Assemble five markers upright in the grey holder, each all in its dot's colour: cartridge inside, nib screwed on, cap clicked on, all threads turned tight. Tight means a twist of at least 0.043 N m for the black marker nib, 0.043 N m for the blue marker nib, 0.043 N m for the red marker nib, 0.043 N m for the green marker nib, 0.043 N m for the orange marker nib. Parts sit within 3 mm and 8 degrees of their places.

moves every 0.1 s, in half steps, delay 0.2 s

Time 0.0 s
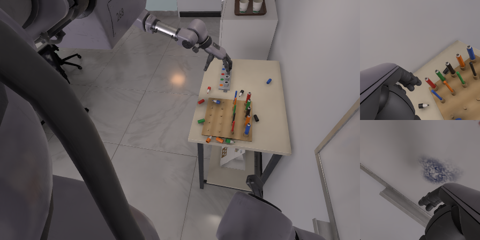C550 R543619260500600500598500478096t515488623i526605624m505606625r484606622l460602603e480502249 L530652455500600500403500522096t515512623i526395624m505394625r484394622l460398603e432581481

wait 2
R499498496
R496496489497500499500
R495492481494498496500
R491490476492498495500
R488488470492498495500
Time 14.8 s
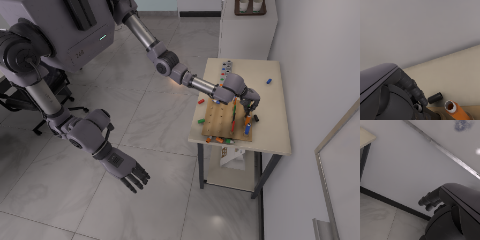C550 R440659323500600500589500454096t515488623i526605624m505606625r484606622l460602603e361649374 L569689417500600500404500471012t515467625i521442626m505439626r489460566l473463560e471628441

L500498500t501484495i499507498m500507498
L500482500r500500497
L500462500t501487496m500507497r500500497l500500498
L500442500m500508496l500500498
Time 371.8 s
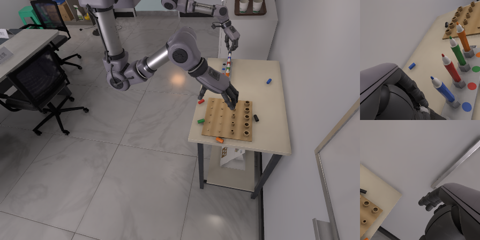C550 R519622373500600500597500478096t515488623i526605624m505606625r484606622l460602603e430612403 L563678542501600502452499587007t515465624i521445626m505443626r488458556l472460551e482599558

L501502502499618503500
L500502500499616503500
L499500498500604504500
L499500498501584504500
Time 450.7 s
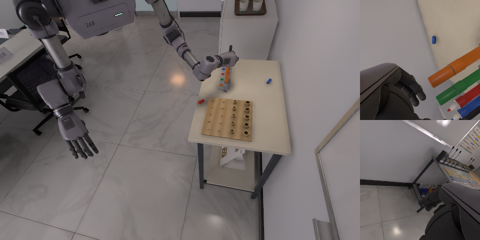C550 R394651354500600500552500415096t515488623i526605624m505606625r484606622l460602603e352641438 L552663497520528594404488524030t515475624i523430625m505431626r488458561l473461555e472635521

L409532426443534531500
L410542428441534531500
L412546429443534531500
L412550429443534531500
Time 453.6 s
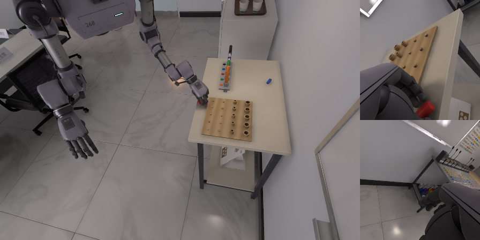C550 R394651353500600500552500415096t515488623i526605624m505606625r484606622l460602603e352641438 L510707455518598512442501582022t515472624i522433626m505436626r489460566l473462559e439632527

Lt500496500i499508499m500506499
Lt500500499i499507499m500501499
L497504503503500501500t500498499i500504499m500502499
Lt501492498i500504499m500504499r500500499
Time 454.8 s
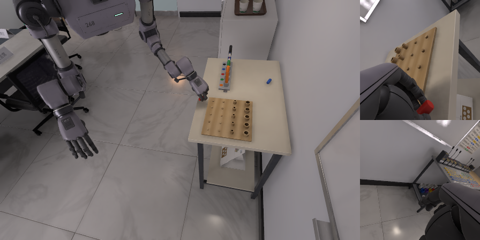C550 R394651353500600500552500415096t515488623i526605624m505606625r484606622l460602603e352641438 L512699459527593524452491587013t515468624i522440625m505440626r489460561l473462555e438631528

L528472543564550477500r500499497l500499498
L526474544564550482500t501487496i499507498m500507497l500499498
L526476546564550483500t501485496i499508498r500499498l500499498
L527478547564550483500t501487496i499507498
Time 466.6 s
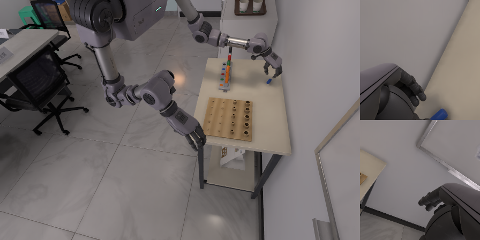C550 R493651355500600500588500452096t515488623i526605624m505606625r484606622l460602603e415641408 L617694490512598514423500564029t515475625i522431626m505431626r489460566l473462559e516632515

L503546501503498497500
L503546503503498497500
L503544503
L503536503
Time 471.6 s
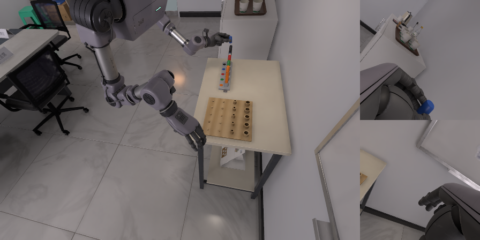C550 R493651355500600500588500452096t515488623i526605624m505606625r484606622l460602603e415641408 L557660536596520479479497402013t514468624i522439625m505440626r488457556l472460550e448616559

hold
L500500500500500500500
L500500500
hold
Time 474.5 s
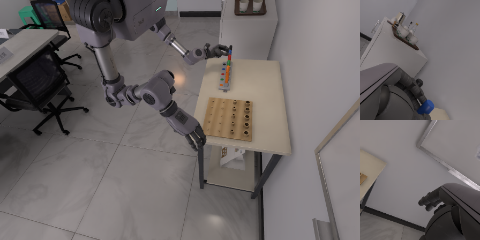C550 R493651355500600500588500452096t515488623i526605624m505606625r484606622l460602603e415641408 L559676529594529480479501402015t515469624i522438625m505439626r488457556l472460550e449626546

L500496500500496500500t500503500i500497500m500497500
L500478500t500507500i501494500m500492500r500501503l500501503
L500456500497498499500t500509500i501491500m500490500r500502506l501502505
L501436502488496496500t501510500i501489500m500489500r500503507l501503506
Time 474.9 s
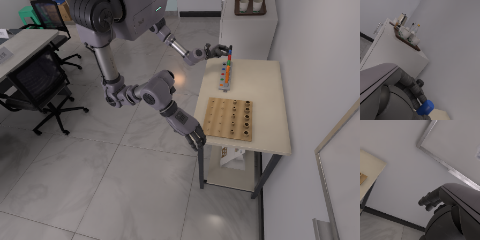C550 R493651355500600500588500452096t515488623i526605624m505606625r484606622l460602603e415641408 L559676529594529482481501402020t514471624i522436625m505437626r488457556l472460550e448626546

L504422499473490491500t501509500i501491500m500491500r500502506l500502505
L507430495451482485500r500501505l500501504
L510444492433474477500
L509466490425468473500
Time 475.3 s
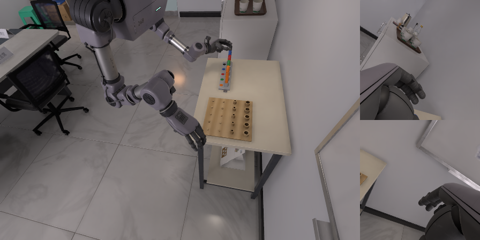C550 R493651355500600500588500452096t515488623i526605624m505606625r484606622l460602603e414641408 L559661529596522483486488402043t515482625i523424625m505424626r489460563l473463557e446623548

L509478490423466474500l500500501
L508486488424466476500
L508490486424466476500
L507496484422466477500
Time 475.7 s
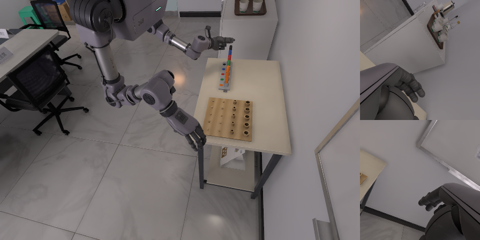C550 R493651355500600500588500452096t515488623i526605624m505606625r484606622l460602603e415641408 L561654528600502497499445417046t515484625i523423625m505422626r489460566l473463559e445626542

L506502483423464479500
L505504481426464480500
L505504479424462482500
L503504475423462485500
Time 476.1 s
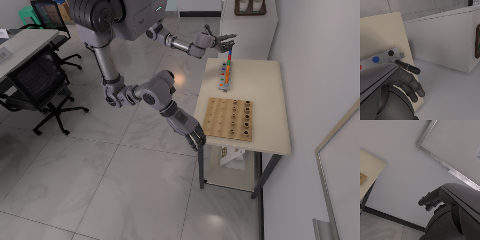C550 R493651355500600500588500452096t515488623i526605624m505606625r484606622l460602603e415641408 L562653526596491525502409460046t515484625i523423625m505422626r489460566l473463559e446631532

L504504473426462486500
L503502469425460489500
L503498464424458491500
L504492460424456493500
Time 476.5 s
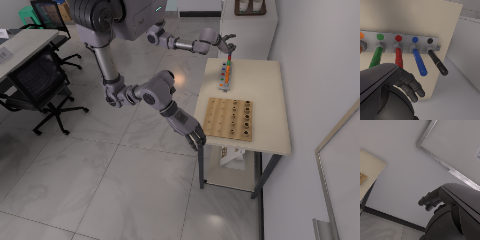C550 R493651355500600500588500452096t515488623i526605624m505606625r484606622l460602603e415641408 L563654521583505556492402520046t515484625i523423625m505422626r489460566l473463559e451635522

L503490458423456496500
L500490457425456501500
L499490453424456504500
L499490449424456508500
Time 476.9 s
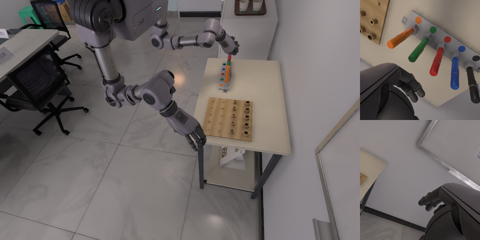C550 R493651355500600500588500452096t515488623i526605624m505606625r484606622l460602603e415641408 L562654513563538568475427564046t515484625i523423625m505422626r489460566l473463559e458638519

L499492447425456512500
L498494445427456516500
L496500441426456520500
L494510440428458526500
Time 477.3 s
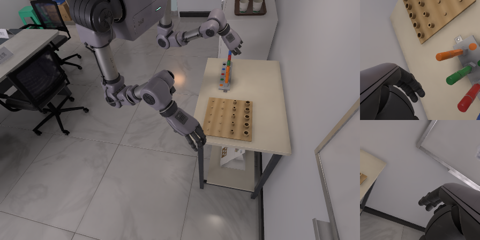C550 R493651355500600500588500452096t515488623i526605624m505606625r484606622l460602603e414641408 L561654503542571556457461581046t515484625i523423625m505422626r489460566l473463559e465639522

L493522443433460531500
L491538450441466530500
L491552461454474526500
L493552477472484515500
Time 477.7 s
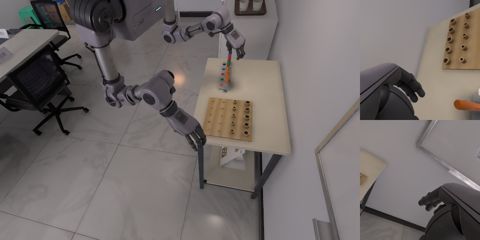C550 R493651355500600500588500452096t515488623i526605624m505606625r484606622l460602603e414641408 L559657488511598517434495575046t515484625i523423625m505422626r489460566l473463559e473636536

L497544488488492507500
L499526496496498501500
hold
hold
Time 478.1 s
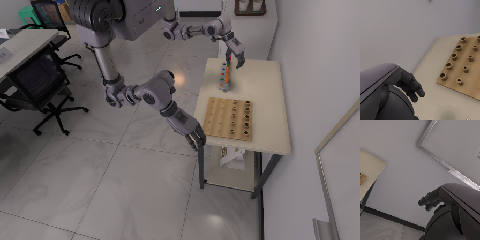C550 R493651355500600500588500452096t515488623i526605624m505606625r484606622l460602603e415641408 L557666483500600500427500568046t515484625i523423625m505422626r489460566l473463559e471635537

L501500502
L500502500
L500510500
L500518500
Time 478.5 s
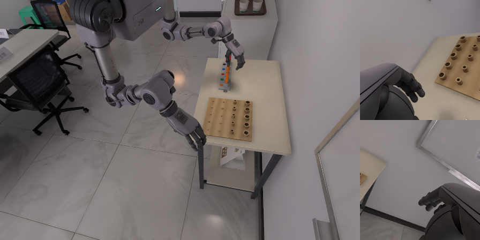C550 R493651355500600500588500452096t515488623i526605624m505606625r484606622l460602603e415641408 L557667483500600500427500568046t515484625i523423625m505422626r489460566l473463559e471635537

L498522501497500499500
L496526501
L493532505497500499500
L493538503497500497500t499498500
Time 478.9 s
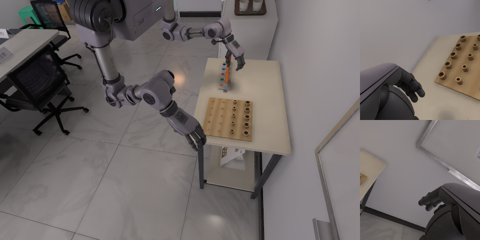C550 R493651355500600500588500452096t515488623i526605624m505606625r484606622l460602603e414641408 L557669482500600499427501568048t516485624i523423625m505422626r489460566l473463559e470635537

L491540504t498497500
hold
Lt497496501
Lt497496502
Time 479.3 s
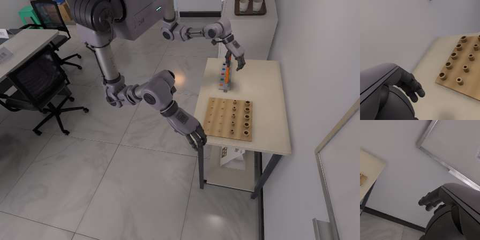C550 R494651355500600500588500452096t515488623i526605624m505606625r484606622l460602603e414641408 L558669482500600499427501568048t517486623i523423625m505422626r489460566l473463559e470635537

L492536501
L494526500497500497500
L496516501499500498500t497497502
L498508501
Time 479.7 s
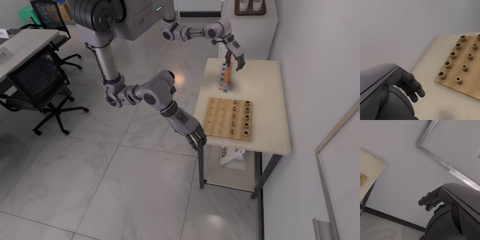C550 R493651355500600500588500452096t515488623i526605624m505606625r484606622l460602603e414641408 L557669483499600500427500568046t516484624i523423625m505422626r489460566l473463559e470635537

L500500500499500496500
L501488502
L504476509
L509474533499496498500t501501499
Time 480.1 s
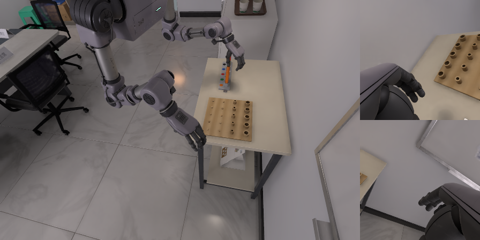C550 R493651355500600500588500452096t515488623i526605624m505606625r484606622l460602603e415641408 L557668483499600500426499568044t513481626i523423625m505422626r489460566l473463559e471636537

L513482555499490498500t502502499
L514498563499488498500
L514510557500490500500
L509522533500494500500t500501500
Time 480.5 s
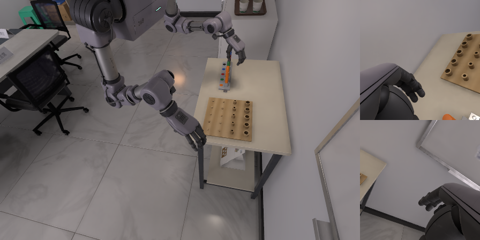C550 R493651355500600500588500452096t515488623i526605624m505606625r484606622l460602603e415641407 L559664490500600500423500564045t514482625i523423625m505422626r489460566l473463559e475630550

L504532516
L499532503497498499500
L496528501
L495530504497500497500
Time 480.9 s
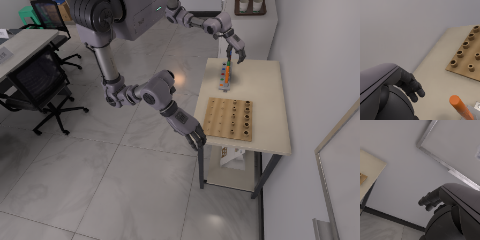C550 R493650355500600500588500452096t515488623i526605624m505606625r484606622l460602603e415641408 L561669496500600499421501561047t515484625i523423625m505422626r489460566l473463559e477622561

L491538504
L490538506
L490538506
hold
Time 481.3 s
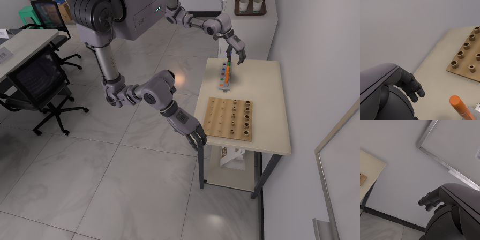C550 R494651355500600500588500452096t515488623i526605624m505606625r484606622l460602603e414641408 L561669497501600499421501561045t515482623i523423625m505422626r489460566l473463559e476622561

hold
Lt500503502
hold
Lt500504502
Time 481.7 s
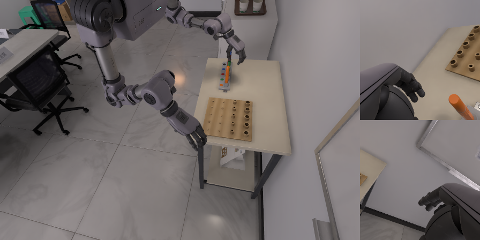C550 R494651355500600500588500452096t515488623i526605624m505606625r484606622l460602603e414641408 L561669497500600499421501561044t515482623i523423625m505422626r489460566l473463559e477622561

hold
Lt499505502
hold
Lt498505502
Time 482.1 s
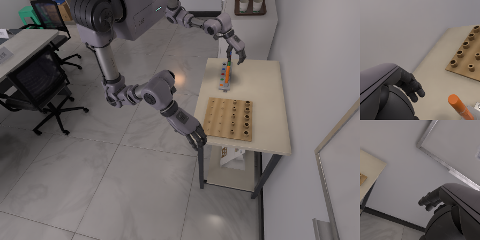C550 R494651355500600500588500452096t515488623i526605624m505606625r484606622l460602603e414641408 L561669497500600499421501561045t516482624i523423625m505422626r489460566l473463559e477622561

L491534504
L493526503499498496500
L494516500499500498500t499499501
L496508500499500498500t499498501
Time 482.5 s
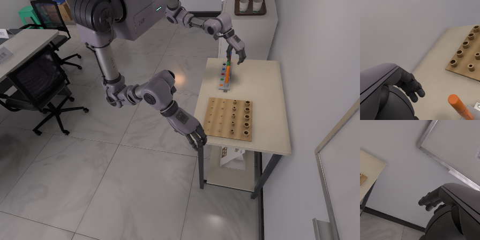C550 R493651355500600500588500452096t515488623i526605624m505606625r484606622l460602603e414641408 L561669497499600500421500561051t515488625i523423625m505422626r489460566l473463559e477622561

L498498501499500496500t500497500
L501484502t500496500
L503472512499496496500t501497499
L510474537499488498500
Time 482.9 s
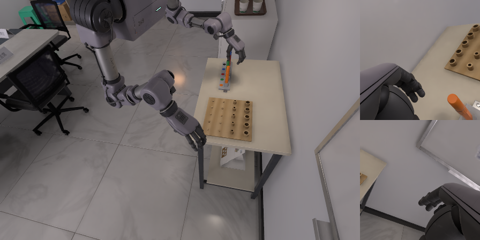C550 R493651355500600500588500452096t515488623i526605624m505606625r484606622l460602603e415641408 L561668497499600500421499561048t514485626i523423625m505422626r489460566l473463559e478621562

L516488558499480498500
L517500564499478498500
L516510556500482500500
L509524533500490500500
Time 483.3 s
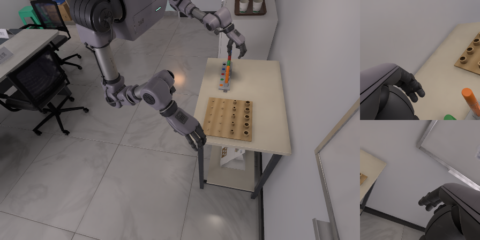C550 R493651355500600500588500452096t515488623i526605624m505606625r484606622l460602603e415641407 L564664507500600500414500551046t515484625i523423625m505422626r489460566l473463559e486603578

L503532512499494498500
L496532501
L497526503499498498500
L497532510499498496500
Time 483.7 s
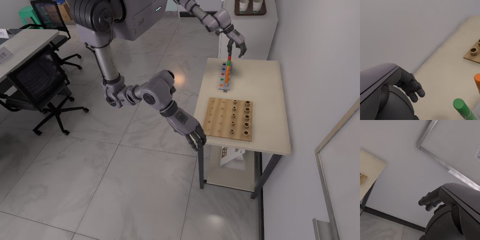C550 R493650355500600500588500452096t515488623i526605624m505606625r484606622l460602603e415641408 L565669511501600499412501547047t514485625i523423625m505422626r489460566l473463559e485603578

L492536507
L490538506t500496500
Lt500496500
Lt500496500
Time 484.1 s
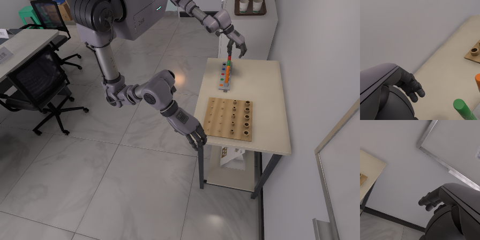C550 R494651355500600500588500452096t515488623i526605624m505606625r484606622l460602603e414641408 L565669511500600499411501546049t515486624i523423625m505422626r489460566l473463559e484604577

Lt500495501
L492532507
L495522504498500494500t500495502
L496512501499500496500
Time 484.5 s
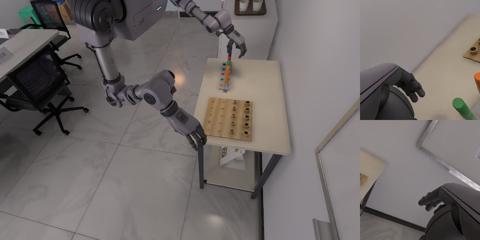C550 R494651355500600500588500452096t515488623i526605624m505606625r484606622l460602603e414641408 L565669512499600500411499546047t515485623i523423625m505422626r489460566l473463559e484604577

L498506501499500496500
L500498500499498496500t500497501
L501484504499496496500t500498501
L502472510499486496500
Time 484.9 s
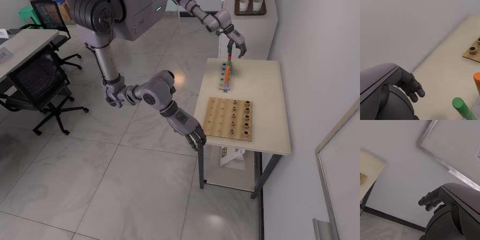C550 R493651355500600500588500452096t515488623i526605624m505606625r484606622l460602603e415641408 L565669512499600500411499546044t515481625i523423625m505422626r489460566l473463559e486602578

L506474532501466497500t500502499
L509486550500444500500t500503499
L511494562500428500500
L513500566499424498500
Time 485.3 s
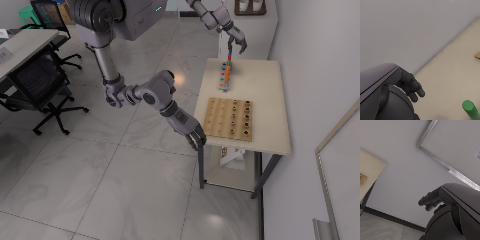C550 R493651355500600500588500452096t515488623i526605624m505606625r484606622l460602603e415641408 L566664517500600500403500525044t515482625i523423625m505422626r489460566l473463559e492590584

L511508560499430498500
L506516549500444500500
L503524529501466502500
L501530513502486499500
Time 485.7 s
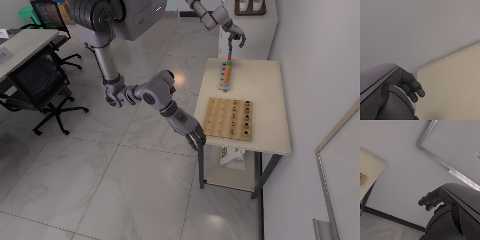C550 R493651355500600500588500452096t515488623i526605624m505606625r484606622l460602603e415641408 L568665530500600499403500477046t515483624i523423625m505422626r489460566l473463559e488596582

L498530505
L495526504501498497500
L495530508503498497500
L490536508
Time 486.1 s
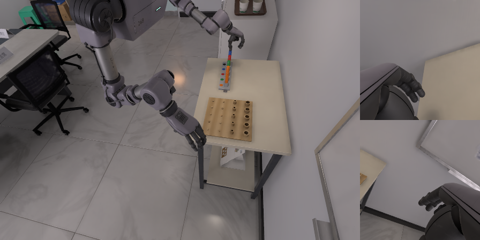C550 R493651355500600500588500452096t515488623i526605624m505606625r484606622l460602603e414641408 L569669531501600500404501471047t515484624i523423625m505422626r489460566l473463559e482605577

L488538507
L488538509503498497500
Lt501498502
hold
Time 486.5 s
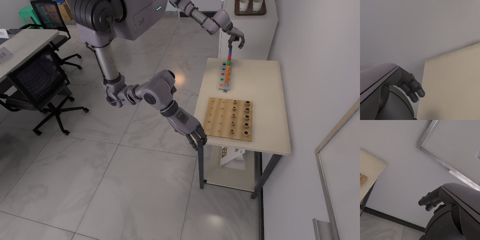C550 R494651356500600500588500452096t515488623i526605624m505606625r484606622l460602603e414641408 L569669531500600499404500470047t514485623i523423625m505422626r489460566l473463559e482606576

hold
L491526506504498494500t502497502
L493516503503500497500
L496508501
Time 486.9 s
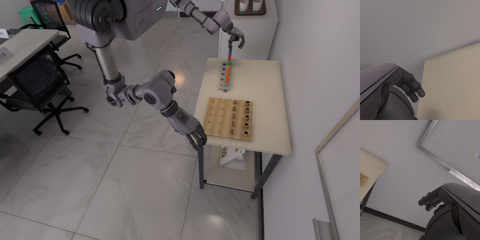C550 R494651356500600500588500452096t515488623i526605624m505606625r484606622l460602603e414641408 L569669531499600499405499470047t514484624i523423625m505422626r489460566l473463559e483605576

L499500503500500496500
L499488503500496496500
L499476509500492496500
L499474526501472497500t499501499
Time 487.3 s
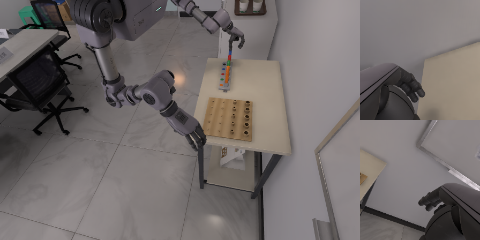C550 R493651355500600500588500452096t515488623i526605624m505606625r484606622l460602603e415641408 L568668531499600499405499470044t516482625i523423625m505422626r489460566l473463559e485602578

L501482547502450499500t499502499
L499492558500434500500
L499498563500428500500
L499506558500436500500
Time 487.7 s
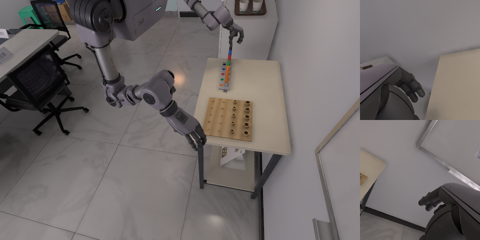C550 R493650355500600500588500452096t515488623i526605624m505606625r484606622l460602603e415641408 L569664538500600500415500447045t515483625i523423625m505422626r489460566l473463559e490596582

L499516546501450502500
L498526527503470501500
L498528511
L495528504502498499500
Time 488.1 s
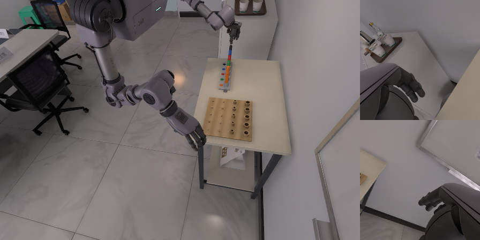C550 R493651355500600500588500452096t515488623i526605624m505606625r484606622l460602603e415641408 L569667549500600500445500416046t515484625i523423625m505422626r489460566l473463559e491601578

L496524506504498500500
L490530506506498500500
L485536506t500497500
L483538507506500500500t501496501
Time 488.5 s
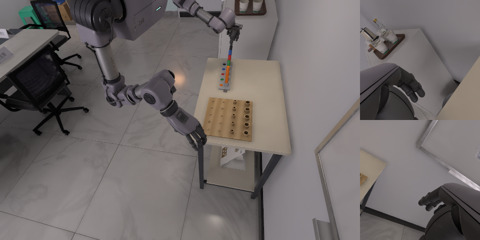C550 R494651355500600500588500452096t515488623i526605624m505606625r484606622l460602603e414641408 L569669549501600500446501416049t514487624i523423625m505422626r489460566l473463559e488607574

Lt501496501
hold
L487534510508498499500t501495502
hold
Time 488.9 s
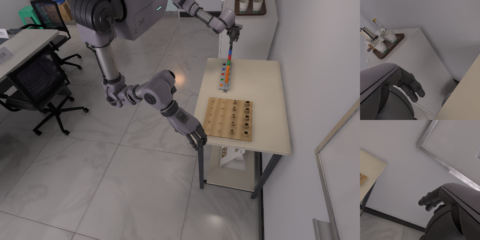C550 R494651355500600500588500452096t515488623i526605624m505606625r484606622l460602603e414641408 L569669549500600500446500416048t515485623i523423625m505422626r489460566l473463559e488607574

hold
hold
hold
hold
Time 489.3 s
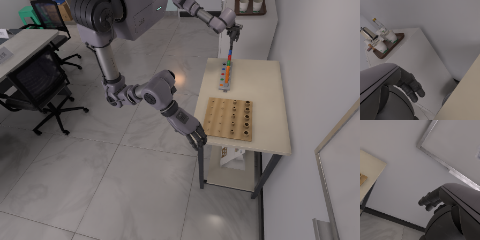C550 R494651356500600500588500452096t515488623i526605624m505606625r484606622l460602603e414641408 L569669549500600500446500416046t515483624i523423625m505422626r489460566l473463559e488607575

L488526507506500498500t500499501i500499500m500499499
L491516506504500499500t500504502i500495500m500495500
L495508504504500499500t500509502i501492500m500492500
L497500503504500499500t499515501i501489500m500490500
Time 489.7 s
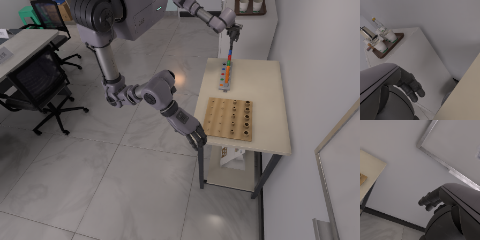C550 R493651355500600500588500452096t515488623i526605624m505606625r484606622l460602603e415641408 L569669549499600499446499416046t516483625i523422625m505421625r489460566l473463559e489605576

L499488503t500516499i501489500m500489500
L499476503t500519498i501489500m500489500
L501468502i501489500m500488500
L501472502t500509498i501491500m500489499
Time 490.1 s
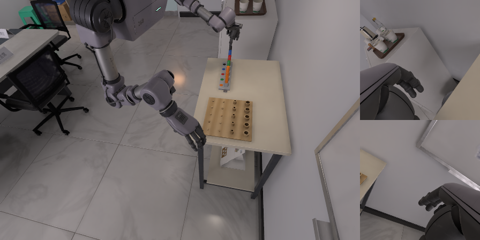C550 R493650355500600500588500452096t515488623i526605624m505606625r484606622l460602603e415641408 L568667549500600500446500416079t515502625i525408626m505408626r489460566l473463559e491601578

L500484500t500505499i501491499m500489500
Li501493499
Lm500496500
hold
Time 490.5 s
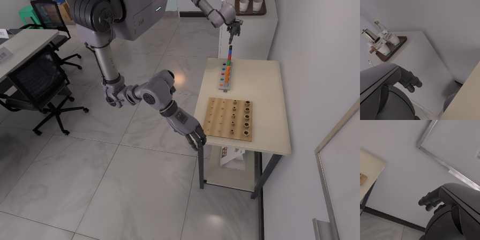C550 R493651355500600500588500452096t515488623i526605624m505606625r484606622l460602603e415641408 L569663549500600500446500416096t515512623i526396625m505395626r489460566l473463559e497592582

hold
R500500500 L500498500e504484505
R500490500e500488500 L500490500e507476506
R500474500e500474500 L500474500e503468503
